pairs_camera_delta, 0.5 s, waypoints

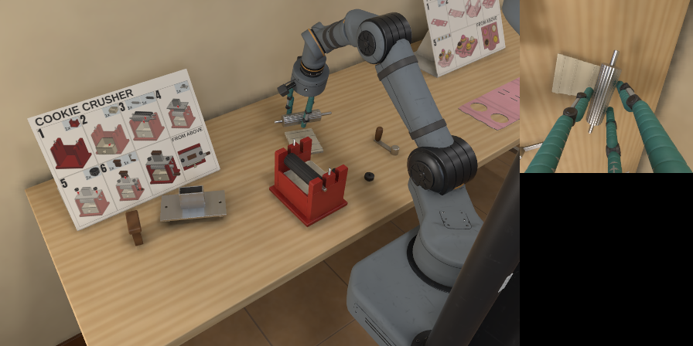R 125 -181 1384, -7 52 85, -96 -26 7, 54. Base. Camera 872, -1 -74 -67

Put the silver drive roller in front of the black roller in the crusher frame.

position x=+2 y=-16 z=-91 rotation rx=-6.4 ry=-25.8 rz=-17.5 grip=-10 | base forward=+0 left=+0 turn_left=+0.0
